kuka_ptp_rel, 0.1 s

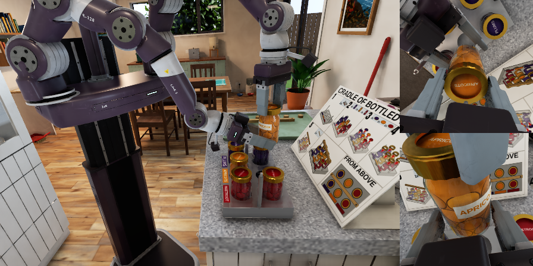R joints -42 39 67 49 1 -42 0, 503 211 177, 69 61 -39, 67 -75 0, 67. L joints 3 26 29 77 0 48 166, 507 212 274, 1 0 -100, 20 98 0, 56. Torso joints 944. Base. Camera 760 -334 480, -63 65 -43, 73 68 -6

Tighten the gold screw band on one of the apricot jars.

R: PTP_REL {A1 0.04, A2 -0.01, A3 0.07, A4 -0.02, A5 -0.15, A6 -0.22, A7 0.24}
R: GRIP(66.0)
L: PTP_REL {A1 0.02, A2 0.05, A3 -0.03, A4 -0.01, A5 0.17, A6 0.08, A7 -5.79}
L: GRIP(45.2)
